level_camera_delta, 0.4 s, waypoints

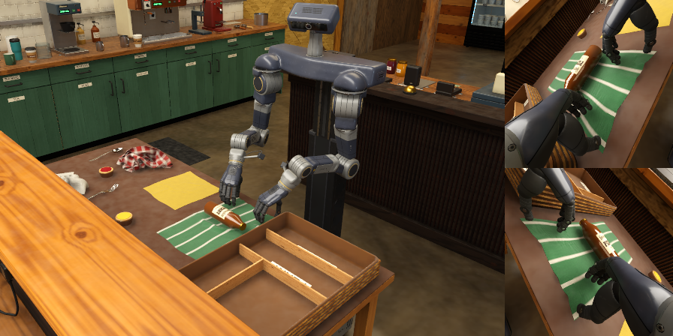R -68 942 1622, 0 100 -2, -30 -2 -96, 53, tips 13 13 124, 23 80 126, 3 80 126, -12 81 121, -28 81 110. L 64 941 1488, -2 100 0, 96 2 26, 53, tips 14 -12 123, 22 -81 126, 4 -80 126, -13 -80 122, -28 -81 110. Base. Camera 964, 0 44 90, 100 0 0

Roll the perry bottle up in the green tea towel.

R497500499500507501499t501501501i499500500m499500500r500500500l500502499 L502501496500492500499t501500501i500500500m500500500r500500500l500500500 B500500500
